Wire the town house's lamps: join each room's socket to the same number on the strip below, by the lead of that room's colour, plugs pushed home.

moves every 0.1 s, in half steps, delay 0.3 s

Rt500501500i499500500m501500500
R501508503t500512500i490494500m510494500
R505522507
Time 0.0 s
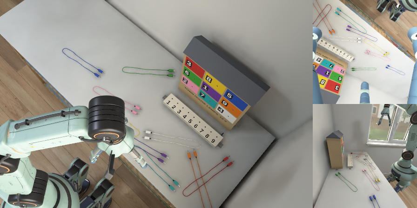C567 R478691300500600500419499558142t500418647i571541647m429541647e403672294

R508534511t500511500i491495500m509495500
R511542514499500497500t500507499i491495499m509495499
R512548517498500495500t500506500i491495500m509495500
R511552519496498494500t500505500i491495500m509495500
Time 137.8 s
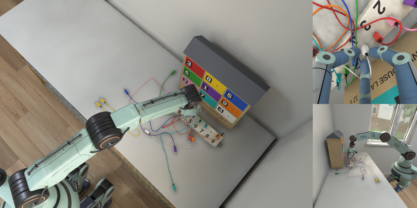C567 R541801370510598515555482582019t500482647i515509646m485509646e459722322

hold
R496468496499502502500
R486438493498506504500
R458430494498518513500
R428440500498530521500m501499500
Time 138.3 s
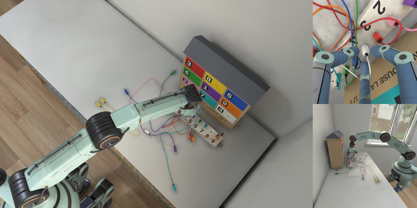C567 R541801370509598515555482582023t500481647i517509646m482510647e459722322

R412462505495538527500m502499500
R405480506496544530500
R406492509495546531500
R408498509494546533500
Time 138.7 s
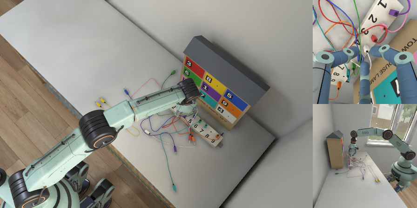C567 R532787369503599513566489574024t500481647i517509646m481511647e454713321

R410504510495548536500
R411506509495550536500
R415508509496548534500
R412508509496550534500
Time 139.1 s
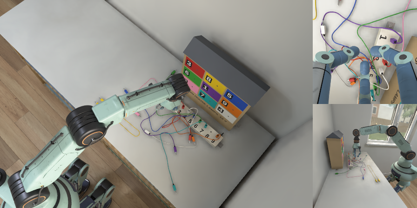C567 R512784371485598511587508548022t500481647i517509646m483510647e447705321

R415512509496548534500
R413516508495548536500
R413518508496548534500
R409518508496548534500
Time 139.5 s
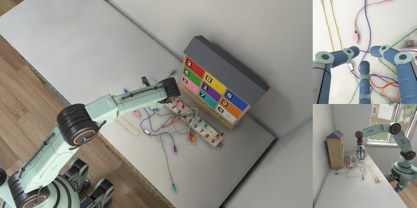C567 R492785373466592518594532513022t500481647i517509646m483510647e442699320

R406522509497546532500
R405530510496544530500
R409540512497540528500
R419548513497532523500
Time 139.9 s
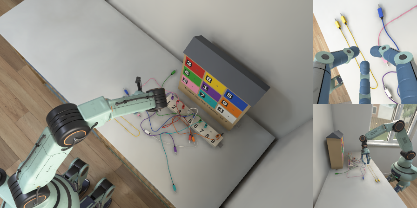C567 R472789375452583531581555478022t500481647i517509646m483510647e436694317

R442554513499520515500
R470552512499510506500
R487534507
hold
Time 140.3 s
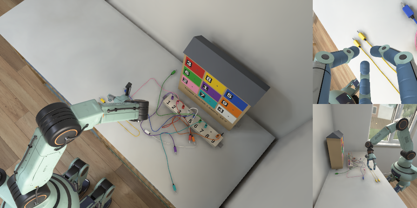C567 R452797378448573544558568455022t500481647i517509646m483510647e431690317

hold
hold
R479518519
R460538536
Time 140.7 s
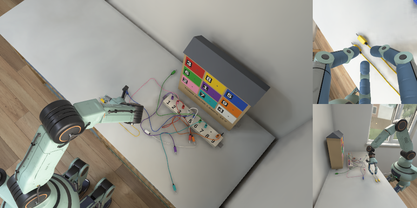C567 R448804380448572546554569452022t500481647i517509646m483510647e433693320

R461540532
R476530521
R484520514
R487514513
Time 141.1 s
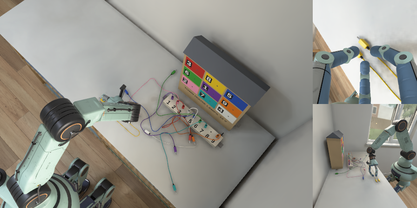C567 R443808383448572545554569453022t500481647i517509646m483510647e433694323

R489508508
Ri500502501
Rm498503501
Ri501503501m498504501
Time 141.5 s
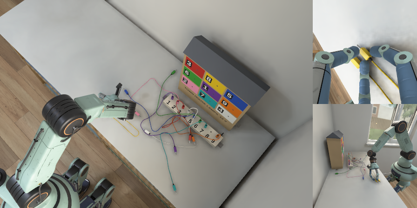C567 R439813387448572545554569453020t500481647i516508646m484508646e433696326

Rt500505500i497500501m503500501
R498508499
R499512497t500505500i496500501
Rt500505500i496500501m504500501
Rt500505500i495501501m504501501
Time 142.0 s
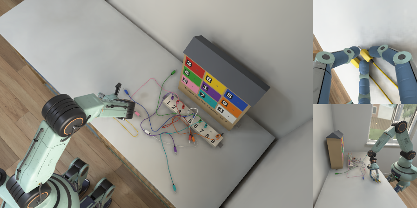C567 R438813388448572546554569453017t500483647i515507646m486507646e433696326

Rt500505500i499504501m500504501
Rt500502499i497503500m502503500
R497496501t500508495i489498495m511498495
R497480501t500514492i481494490m518493490
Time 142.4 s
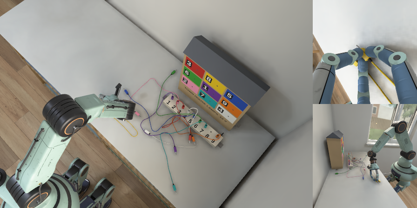C567 R439814387448572546554569453008t500488647i512502646m488502646e433697326

R500452500t500517490i476490485m523490485
R500432500t500513493
R500452500
R500484500t500510494
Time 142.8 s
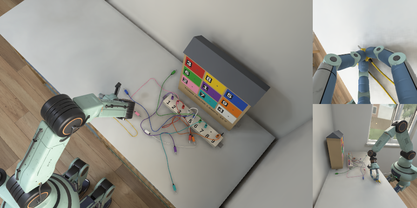C567 R438811387448572545554569452002t500495644i511503646m489503646e432696326

hold
hold
R511472488
R526444475502498496500
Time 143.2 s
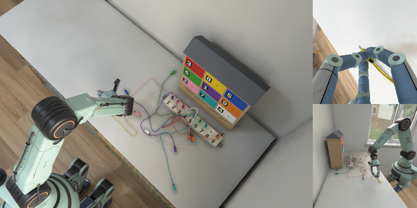C567 R438802387448572545554569453001t500497643i511503646m489503646e428691322

R549442451501492489500
R569454430500486482500
R582466418500482478500
R585474415499478475500
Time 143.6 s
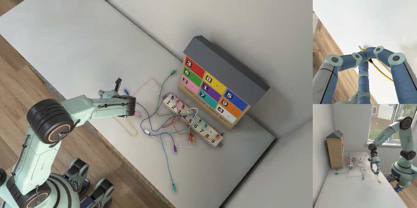C567 R442795384449573546557568454001t500497643i511503646m489503646e426688318

R588478414499476470500
R588480414500476469500
R584480417501474467500
R585482420499472466500
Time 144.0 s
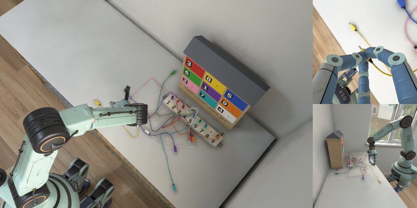C567 R460788366456581539573557463001t500497643i511503646m489503646e426684311

R586484423499472466500
R587486425500472464500
R587486425501472462500
R588486428501472462500
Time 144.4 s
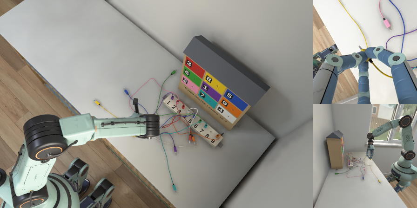C567 R479784348470590533590538480001t500497643i511503646m489503646e426682305

R590488433500472464500
R592488437500470464500
R596488443501472462500
R599488449501472462500
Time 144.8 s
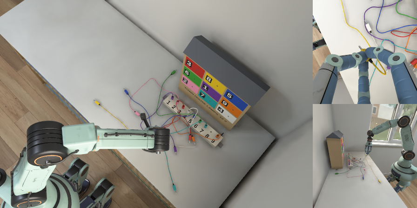C567 R499780331489595530599512501001t500497643i511503646m489503646e428682300

R604490463501472462500
R612490478501472462500
R614494504500474464500
R610498531500474464500
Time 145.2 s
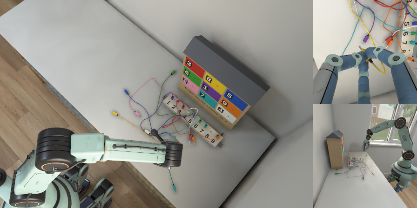C567 R521778319508595531596485522001t500497643i511503646m489503646e434685297

R603504559502474465500
R594510576503476468500
R580522590502478470500
R569536593504480470500
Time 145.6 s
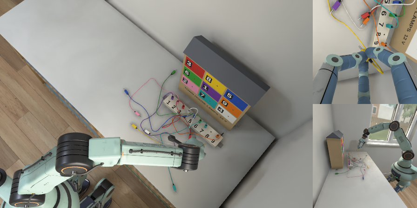C567 R546777322525590535582461541001t500497643i511503646m489503646e445692295

R549562576504482475500
R531586554502484479500
R515588528503490486500
R503574508502496492500
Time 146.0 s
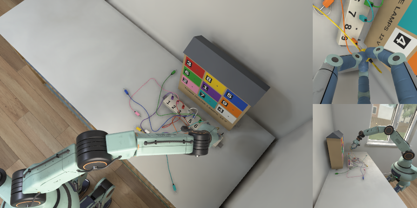C567 R563782340537583541565445553001t500497643i511503646m489503646e456704301

R496544503
R496518503
hold
hold
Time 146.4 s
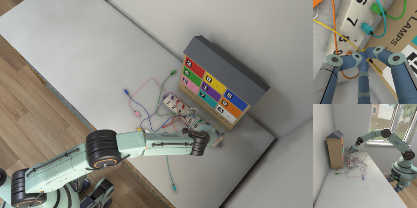C567 R566799345542580544556439556001t500497643i511503646m489503646e461712304

hold
hold
R498502499
R498506499
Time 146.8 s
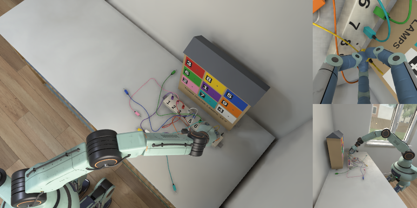C567 R566800345542579544556439556001t500497643i511503646m489503646e462713304

R500508500501500498500
R502510501
R502512501
R500514500
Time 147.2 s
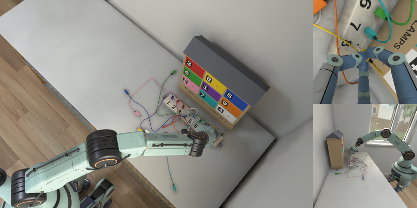C567 R565801345542579544556439556001t500497643i511503646m489503646e462713304

R500510500
hold
hold
R502512501
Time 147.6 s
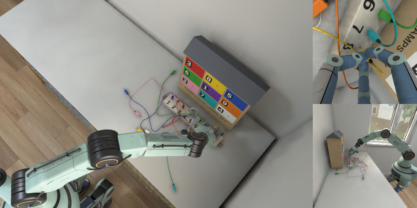C567 R566803345543579544555438556000t500497643i511503646m490503646e462714304

R502518501
R501524503
R503524504
R503524504
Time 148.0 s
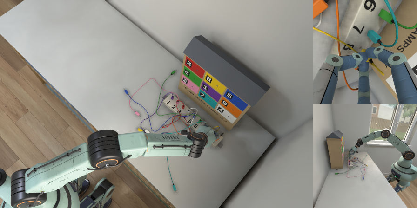C567 R566804345543578544555438556000t500498643i510504646m490504646e462714304

Rt500507496m522488486
R501514503
R501504503
R501504503
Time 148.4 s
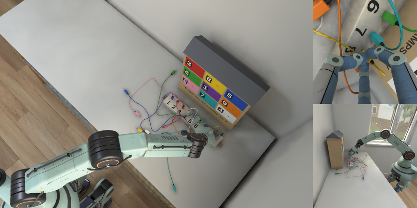C567 R566805345543578545555438556000t500499641i510504646m490504646e463715304

Rt500508495i478490486m522490486
hold
hold
R500504500t500504498i488495494m512495494
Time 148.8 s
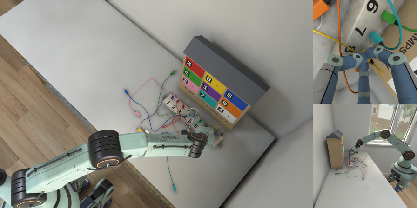C567 R566805345543579544555438556000t500498642i511503646m489503646e463715304

R500502500t500499500i499500500m500499500
R500500500t500498500i502501500m498501500
R501496503497500501500t500496500i503502500m497502500
R501494503489500508500t500490501i506504499m494505499
R503490504480502512500t500487503i506506500m494506500
R503490504475502514500t500489503i505506500m496506500
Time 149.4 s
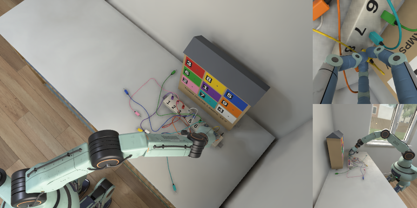C567 R566805345543579544555438556003t500497643i512504647m488504647e463715304

R504488504474502516500t500493503i504506501m497505501
R504490504475504514500i504505501m498504501
R504490504475504514500t500498501i503504501
R503492504474502516500i500500501m501500500
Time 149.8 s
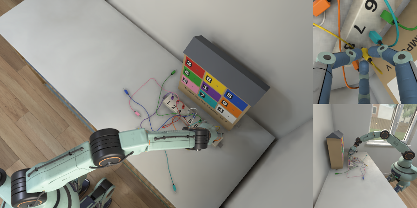C567 R566803345536587534560451563018t500485645i516507646m483508646e464717306

R504494502475502514500i498498500m502498500
R502496501485502508500
hold
Ri499499500
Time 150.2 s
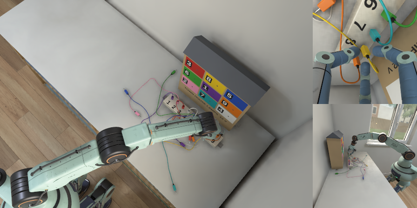C567 R566801346526595516566470569026t500481647i519512647m482512647e468728310

hold
Rt500505500i496497500m504497500
R501500503
R502498505t500505500i496497500m504497500
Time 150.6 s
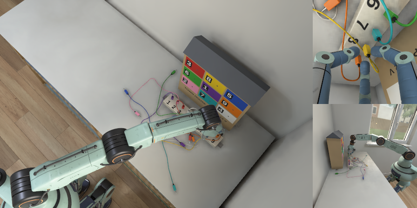C567 R566801346523597509567478570022t500481647i517510647m484510647e470735312

Rt500505500i495498500m505497500
Rt500505500i495498500m505498500
Rt500505500i495498500m505497500
Rt500505500i495497500m505497500
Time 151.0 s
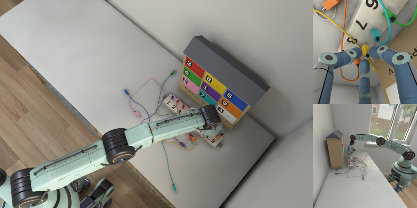C567 R567801346523597509567477570014t500486647i514508647m487507647e470736312

R498500499t500505500i495497500m505497500
R499502497t500505500i499499499m501500499
R499510497t500506500i500500499
R499518497t500505498i492495496m508495496
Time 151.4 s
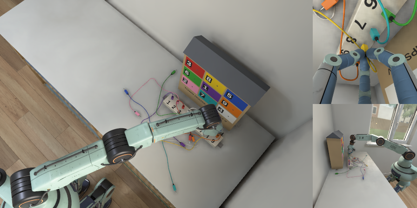C567 R567801347523597509567477570003t500492647i509506647m491505647e470736312

R499524497t500505497i489493495m511493495
R501528498t500503497
R501530498
R500532500
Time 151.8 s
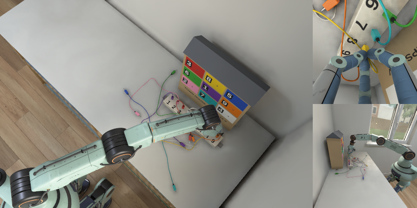C567 R566801346523597509567477570001t500497647i509508647m491505647e470735312

R502526501
hold
hold
R501516498t500501499i492493495m510498495
